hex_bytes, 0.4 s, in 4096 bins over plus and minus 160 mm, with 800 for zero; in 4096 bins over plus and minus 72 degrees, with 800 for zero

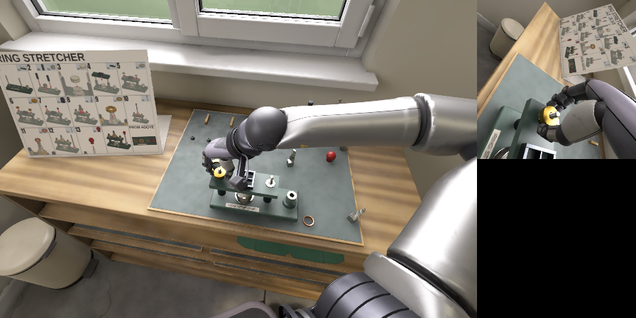R -44 424 299, 0 100 0, -86 0 51, 24, tips 12 20 105, 20 56 106, 6 57 105, -8 34 55. Base. Head -20 51. Camera 1348, 0 78 63, 100 0 0

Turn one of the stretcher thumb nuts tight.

7FD7FB80280A7FEABBEE98188F87BA7F77A57DD7F47C27DE8008007D8800800800800800
